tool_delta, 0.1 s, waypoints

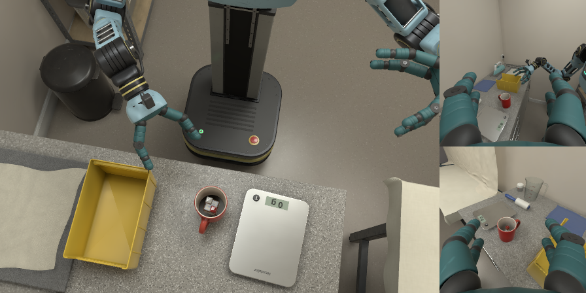R -109 832 258, 49 44 -75, -81 -7 -58, 103, tips 19 -60 131, 19 60 131, -19 60 131, -19 -60 131. L 293 625 295, -98 7 -19, -18 5 98, 112, tips 19 66 131, 19 -66 131, -19 -66 131, -19 66 131. Camera 1057, 0 95 30, 100 0 0

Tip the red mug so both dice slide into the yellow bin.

R472479562494481509499t500500500i500500500m500500500r500500500 L500500501500500500500
